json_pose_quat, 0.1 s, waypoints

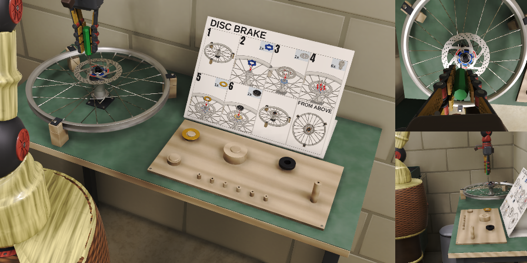R 669 6 197, 0 0 -100, -19 -98 0, 21. Base. Camera -619 -385 969, 78 4 -63, 9 -99 4
{"arm": {"position": [0.669, 0.006, 0.197], "rotation": [0.001, -0.995, 0.096, -0.002], "gripper": 0.021}, "base": [0.000, 0.000, 0.000]}

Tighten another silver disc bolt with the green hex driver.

{"arm": {"position": [0.669, 0.006, 0.195], "rotation": [-0.001, -0.884, 0.468, 0.000], "gripper": 0.012}, "base": [0.001, 0.001, 0.000]}
